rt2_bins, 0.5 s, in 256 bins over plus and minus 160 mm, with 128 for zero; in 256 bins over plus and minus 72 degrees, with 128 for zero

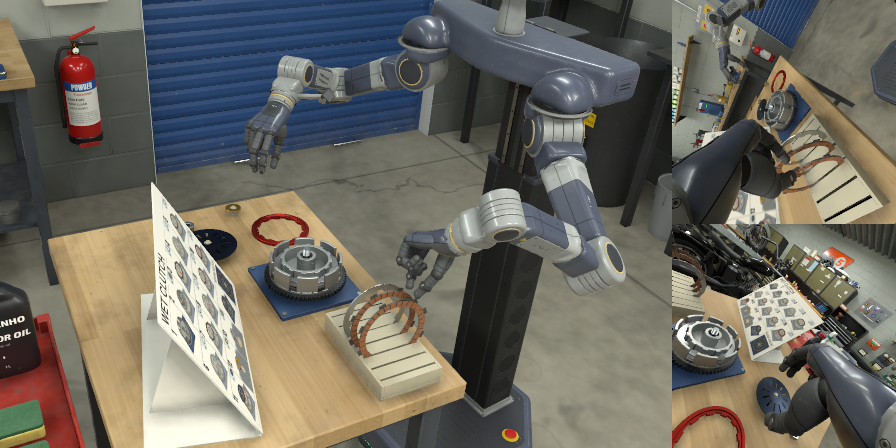R 512 -205 187, 26 17 -95, 79 52 31, 60, tips 15 10 125, 24 84 125, 6 84 126, -10 40 66, -22 39 59. L 492 304 171, 38 -4 -92, 11 99 0, 3, tips 15 -33 125, 16 -60 126, 6 -44 74, -10 -40 66, -21 -39 59. Base. Camera 1232 1084 950, -49 -69 -53, -83 55 5

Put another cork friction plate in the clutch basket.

0 128 128 128 128 128 128 96 128 128 128 128 128 128 128 128 128 128 128 128 128 128 128 135 127 109 127 127 128 246 128 128 128 128 128 128 128 128 128 128 128 128 128 128 128 128 128 128
